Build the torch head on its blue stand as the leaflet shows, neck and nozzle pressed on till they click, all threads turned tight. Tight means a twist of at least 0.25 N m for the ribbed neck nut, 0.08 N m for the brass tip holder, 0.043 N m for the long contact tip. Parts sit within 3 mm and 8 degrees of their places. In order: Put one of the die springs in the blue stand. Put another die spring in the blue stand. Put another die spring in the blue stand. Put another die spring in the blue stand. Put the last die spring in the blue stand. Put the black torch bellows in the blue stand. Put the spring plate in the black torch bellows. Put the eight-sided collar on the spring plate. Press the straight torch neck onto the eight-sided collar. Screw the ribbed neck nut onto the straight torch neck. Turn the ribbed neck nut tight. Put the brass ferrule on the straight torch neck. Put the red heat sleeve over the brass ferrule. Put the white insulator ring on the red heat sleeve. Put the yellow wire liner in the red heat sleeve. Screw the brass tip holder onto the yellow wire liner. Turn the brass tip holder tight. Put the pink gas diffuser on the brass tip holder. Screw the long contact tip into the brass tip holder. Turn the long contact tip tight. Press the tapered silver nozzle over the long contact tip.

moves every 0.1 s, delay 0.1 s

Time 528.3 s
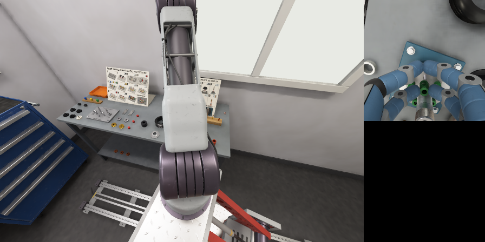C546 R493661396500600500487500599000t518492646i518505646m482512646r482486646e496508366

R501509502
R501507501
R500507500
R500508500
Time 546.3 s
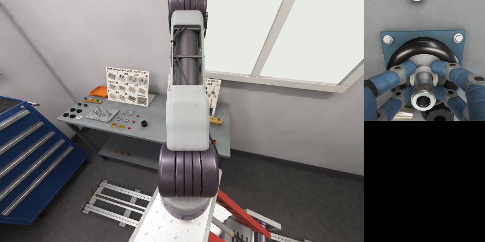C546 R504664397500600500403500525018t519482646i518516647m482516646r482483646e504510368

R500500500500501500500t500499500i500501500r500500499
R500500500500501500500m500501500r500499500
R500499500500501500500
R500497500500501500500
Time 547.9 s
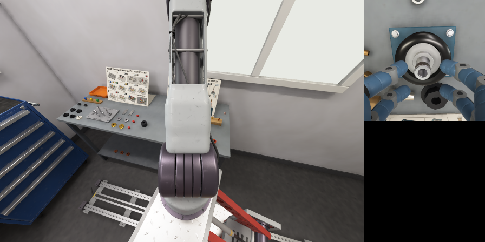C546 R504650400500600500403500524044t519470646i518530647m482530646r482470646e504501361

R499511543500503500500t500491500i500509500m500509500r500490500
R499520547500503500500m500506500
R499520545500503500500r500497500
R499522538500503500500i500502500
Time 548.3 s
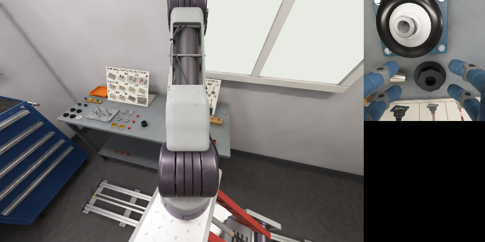C546 R504655417500600500404500528064t519460646i518540647m482540646r482460646e503509367

R499523530501502500500
R500523517501501500500
R500521506
R500513500
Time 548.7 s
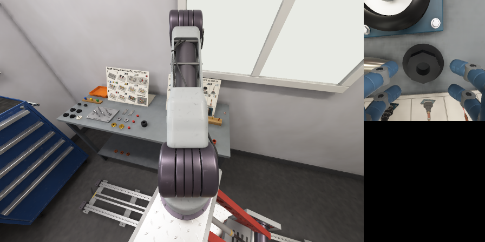C546 R504664428500600499405500531065t519459646i518541647m482540646r482459646e503521375

hold
hold
R500500500
R500501500t500502500i500498500m500498500r500502500
R501503500t500505500i500495500m500495500r500505500
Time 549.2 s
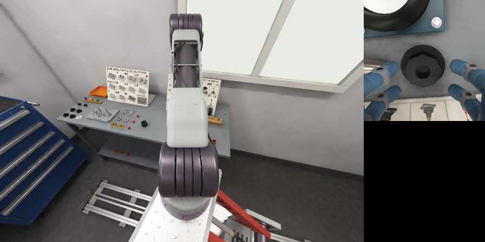C546 R504666428500600500405500531065t519459646i518541647m482540646r482459646e503523376

R502506501500499500500
R502509501t500505500i500495500m500495500r500505500
R501511501500499500500t500505500i500495500m500495500r500505500
R501512500t500505500i500495500m500495500r500505500
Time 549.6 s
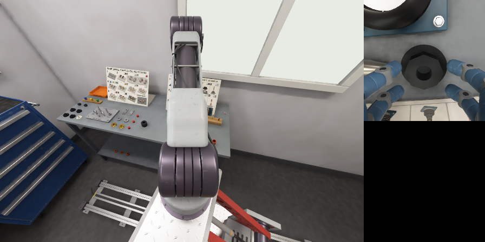C546 R504669428500600500405500530056t519464646i518536647m482536646r482464646e504525377

R501511500t500505500i500495500m500495500r500505500
R500508501t500504500i500495500m500495500r500505500
R500506501t500504500i500495500m500495500r500505500
R500504500t500499500i500499500m500499500r500505500
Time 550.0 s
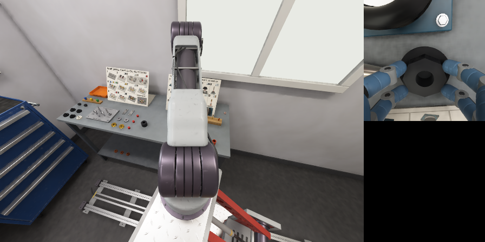C546 R505673428500600500404500529044t519470646i518531647m482530647r482470647e504529379

Rt500504499i500494498m500495499r500505499
R500502499500501500500t500510497i500484495m500486496r500514496
Rt500516496i500476493m500477493r500522493
R500501500500501500500t500516496i500476493m500477493r500523493
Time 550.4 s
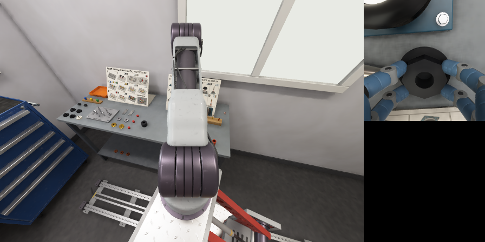C546 R505674428500600500405500530042t519471646i518529646m482529646r482472646e504529379

hold
hold
R500490499
R500478498
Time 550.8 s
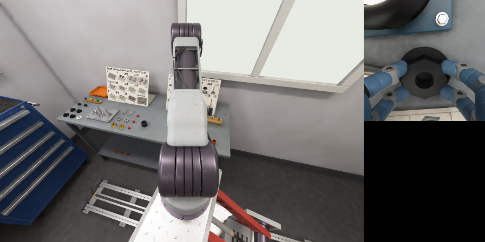C546 R505674428500600500405500531040t519472646i518529646m482528646r482472646e504530379

R500463495500499500500
R500454491
R499451481500498500500
R500456471500497500500
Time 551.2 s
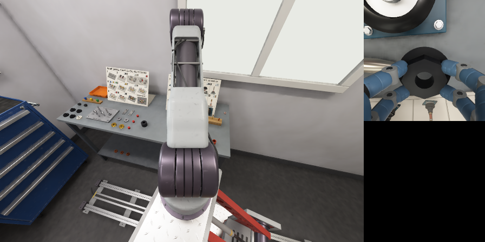C546 R505660426500600500405500530040t519472646i518529646m482528646r482472646e504518373

R500466460500496500500
R500476454499496500500
R500486454499497500500
R500492459499498500500
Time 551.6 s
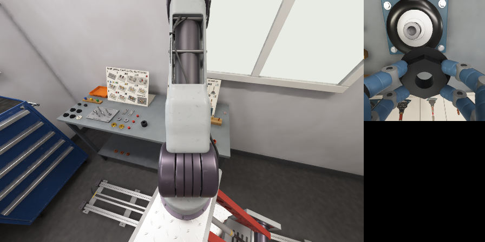C546 R504645411500600501403500525040t519472646i518529646m482528646r482472646e504501361

R500502471
R500508483500499500500
R500508493
R500503497
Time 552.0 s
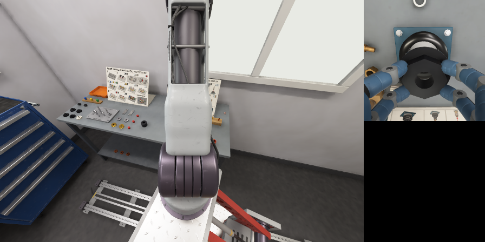C546 R504645398500600501403500523040t519472646i518529646m482528646r482472646e504497356

R500501500499500500500
hold
hold
hold
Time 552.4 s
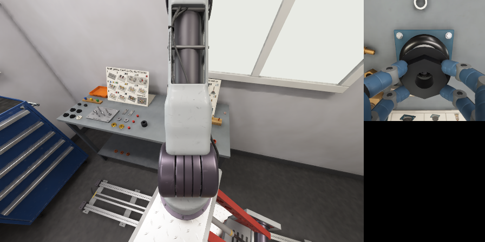C546 R504646397500600500403500523040t519472646i518529646m482528646r482472646e504497357

R500501501
R501502501
R501503501
R500503500
R500504500
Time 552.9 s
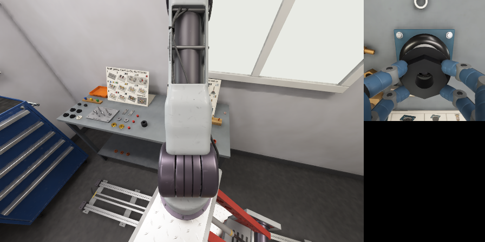C546 R504647397500600500403500523040t519472646i518529646m482528646r482472646e504498358

R500505500
R500506500
R500505500
R500503500
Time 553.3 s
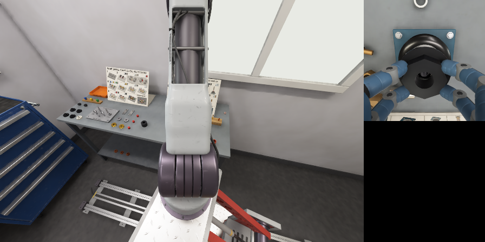C546 R504649397500600500403500523040t519472646i518529646m482528646r482472646e504499359

hold
hold
hold
R500507500
R500513500
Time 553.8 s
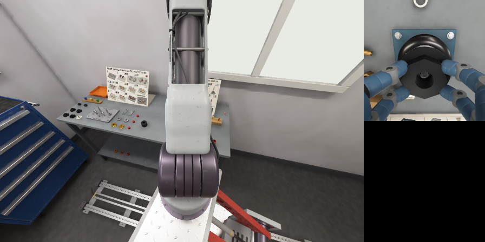C546 R504650397500600500403500523040t519472646i518529646m482528646r482472646e504500360

R500516500
R500515500
R500512500
R500508500
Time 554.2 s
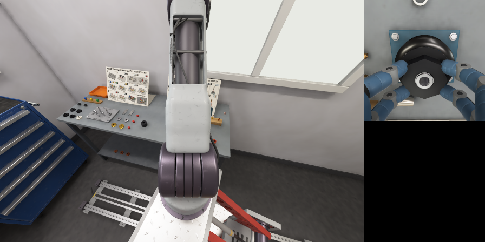C546 R504656397500600500403500523040t519472646i518529646m482528646r482472646e504504363

R500504501501500500500
hold
Rt499516495i501477493m501478493r501522493
hold
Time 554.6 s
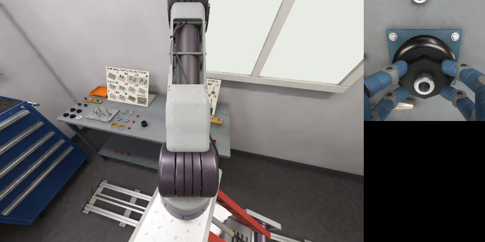C546 R504658398500600500403500523040t519472646i518529646m482528646r482472646e504506365

Rt499512496i501482495m501483495r501517495
Rt500504499i500494499m500494499r500506499
R500500500500501500500t501500500i500501500m500500501r500499500
Rt501500500m500501500
R500500500500501500500t500499500
R500500500500501500500i500500499m500500499r500499500
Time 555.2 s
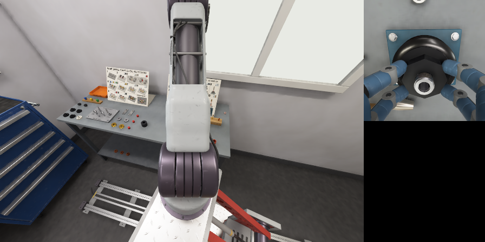C546 R504658398500600500403500523044t519471646i518531646m482529647r482470646e504506365

R500500500500501500500t500497500i500502500m500502500r500498500
R500499500500501500500r500498500
R500496500t500498500m500502500
R501487500500499500500r500499500
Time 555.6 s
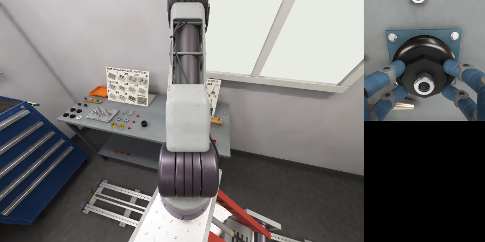C546 R504658398500600500403500525048t519468646i518532646m482531646r482469646e504506365

R504478502500497500500t499500500r500499500
R514470509500495500500t499500500m500501500r500499500
R524469517500493500500
R534473523500492500500
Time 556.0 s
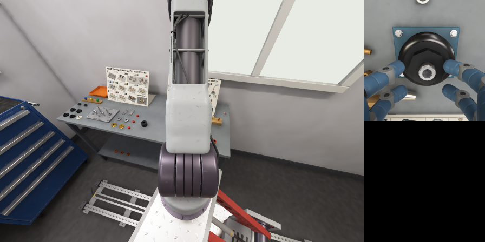C546 R507650399500600501402500521049t519468646i518532646m482532646r482468646e505500360

R539481527499491500500
R542487529499490499500
R543490529500490499500
R543490529500490500500
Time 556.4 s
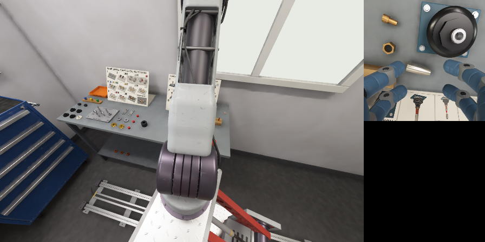C546 R522641410500600500400500508049t518468646i518532646m482533646r482468646e514499358

R542490529500490500500
R538493527500492499500
R534496524501494499500
R526502518501495500500
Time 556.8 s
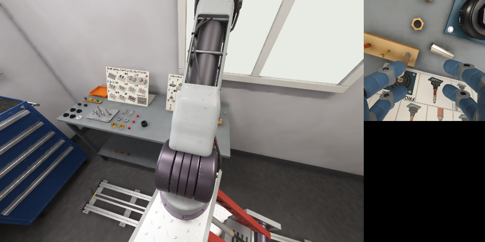C546 R540637422500600500400500495049t518468646i518532646m482533646r482468646e523504360

R518506512500496500500
R509506506
hold
hold
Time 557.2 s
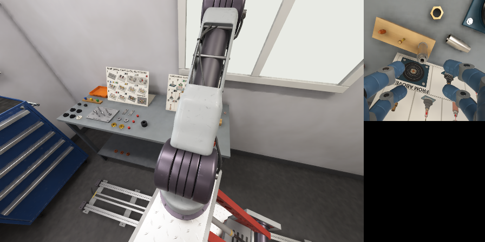C546 R548639427500600500401500489049t518468646i518532646m482533646r482468646e528509363

hold
R500508500t500503500i500497500m500497500r500503500
R501517501500499500500t500504500i500495500m500495500r500505500
R501527501t500505500
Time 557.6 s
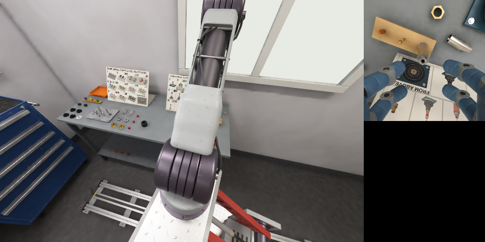C546 R548641427500600500401500489046t518469646i518531646m482531646r482469646e528509364

R501531500t500504500i500495500m500496500r500505500
R500533500t500504500i500495500m500496500r500504500
R500529500t500504500i500495500m500496500r500504500
R500523500t500504500i500495500m500496500r500504500
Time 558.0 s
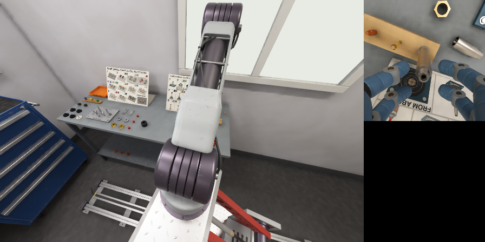C546 R548654427500600500401500488034t518475646i518525646m482526646r482475646e530517369

R500516500t500504500i500496500m500496500r500504500
R500508500t500504500i500496500m500496500r500504500
R500503501501501500500t500504500i500496500m500496500r500504500
Rt500504500i500496500m500496500r500504500
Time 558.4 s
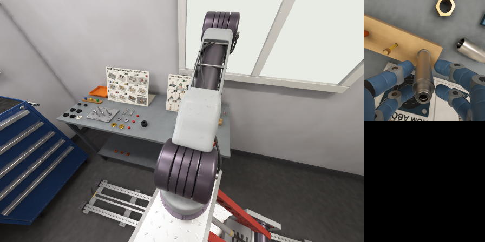C546 R548659427500600500401500488024t518480646i518520646m482521646r482479646e531522371

R500501500500500500500t500504500i500496500m500496500r500504500
Rt500504500i500496500m500496500r500504500
Rt500504500i500496500m500496500r500504500
Rt500499500i500495500m500496500r500504500
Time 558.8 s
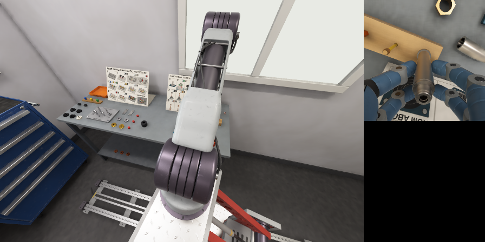C546 R548660427500600500401500489015t518484647i518516647m482517646r482484646e531522371

Ri500501500m500496500r500504500
Ri500501500m500496501r500504501
Rm500496500r500504500
Rm500495500r500505500
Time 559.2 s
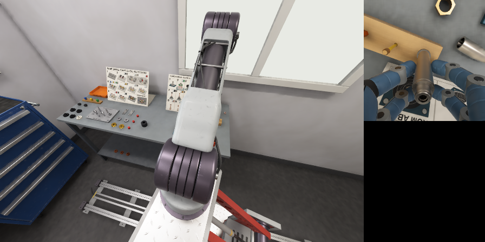C546 R548660427500600500401500489017t518483646i518516647m482512647r482488647e531522371

Rm500494500r500506500
Rm500495500r500505500
Rt500504499i500494498m500495498r500505498
R500500500500501500500t500512496i500482493m500485492r500516492
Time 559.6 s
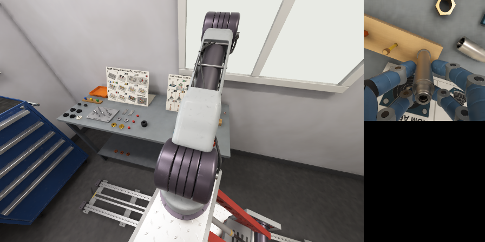C546 R548660427500600500401500489017t518483646i518516647m482507647r482493647e531522371

Rt500501500i500498499m500498499r500502499
Rt500507497i500489495m500488494r500513494
Rt500514494i500478490m500477488r500523488
R500499500t500519490i500472485m500471482r500529482
R500494500t500519491
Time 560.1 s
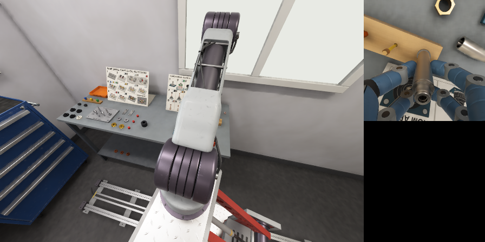C546 R548660427500600500401500490012t518485646i518514646m482506646r482495646e531522371

R500488500i500473486m500472483
R500481500
R500475500
R500464499
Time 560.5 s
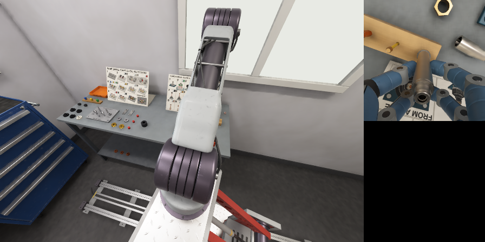C546 R548656427500600500401500490011t518485646i518513646m482505646r482495646e530519370

R500455499
R500448500
R500446500
R500444500
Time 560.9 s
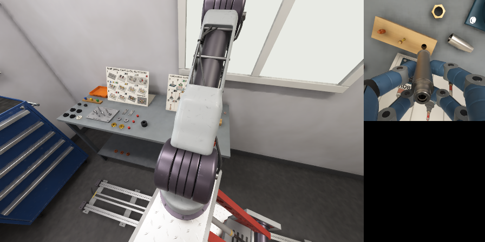C546 R548638427500600500401500490011t518485646i518513646m482505646r482495646e528508363

R500445500
R500445500
R499445499
R495445496
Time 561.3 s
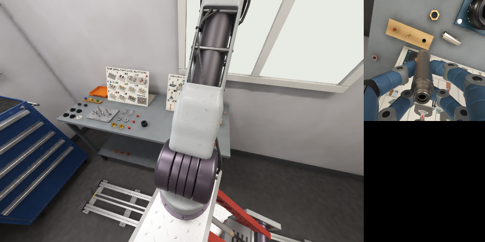C546 R548615427500600501401500490011t518485646i518513646m482505646r482495646e525497353

R489447493499502500500
R479453488500504500500
R470460483500506500500
R463467478499507500500
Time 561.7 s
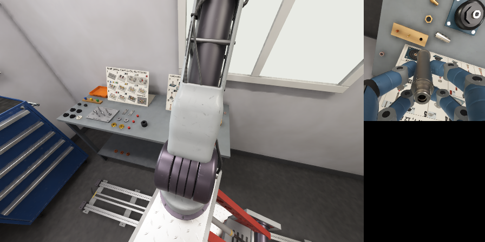C546 R544593424500600500400500492011t518485646i518513646m482505646r482495646e520487343

R460473475499507500500
R457477474500508501500
R456481473500508501500
R454487473499508501500
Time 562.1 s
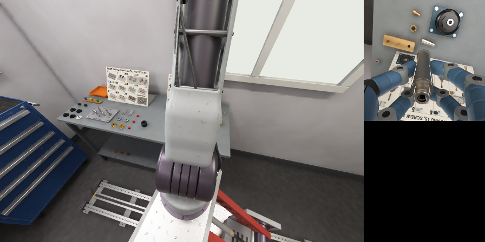C546 R527581415500600501400500503011t518485646i518513646m482505646r482495646e511478330

R455495473499508500500
R462513478499508500500
R471531483499508501500
R484546491499507501500
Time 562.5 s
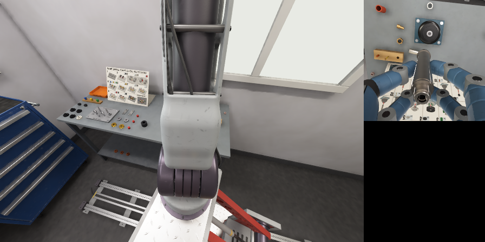C546 R509580404501600501401501515011t518485646i518513646m482505646r482495646e505473320

R495552497500506501500
R500555501500504500500
R501554501500503500500
R500554501
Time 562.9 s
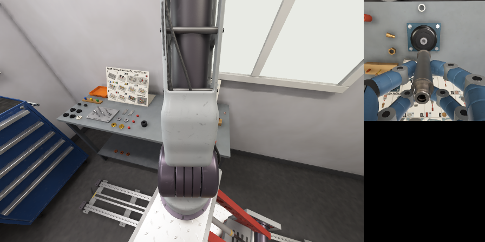C546 R505601402500600500403500524011t518485646i518513646m482505646r482495646e504477329

R500553500
R500548500
R500541500
R500531500
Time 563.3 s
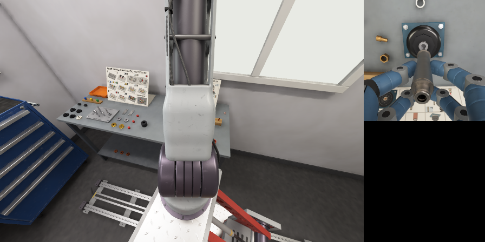C546 R505623402500600500403500525011t518485646i518513646m482505646r482495646e504486343

R500523500
R500512500
hold
hold
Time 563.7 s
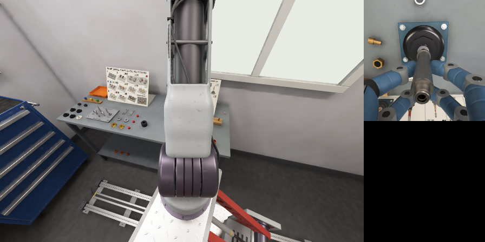C546 R505634402500600500403500525011t518485646i518513646m482505646r482495646e504491350

hold
hold
R501500500
R502502500
R502503501
